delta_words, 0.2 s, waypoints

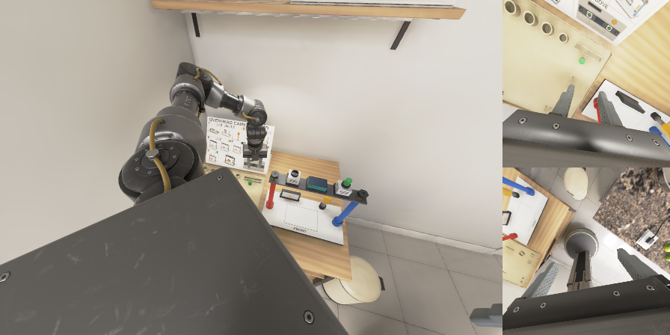R 340 297 -53, 0 100 0, 53 0 -85, 110. L 16 624 566, -1 100 0, 100 1 1, 43. Base. Head 58 49. Camera 833, 0 75 66, 100 0 0

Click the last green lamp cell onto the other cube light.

R right 1 L left 14 down 51 away 17 cw 4 tipright 1 B500500500 E499500
